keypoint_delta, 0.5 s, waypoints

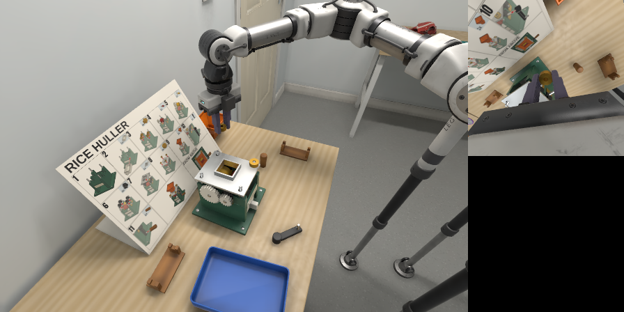R -45 428 567, 0 100 0, 75 0 66, 24. Base. Camera 614, -2 69 72, 100 2 0

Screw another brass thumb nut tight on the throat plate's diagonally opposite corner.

R461500380533500509466500491 B500500500
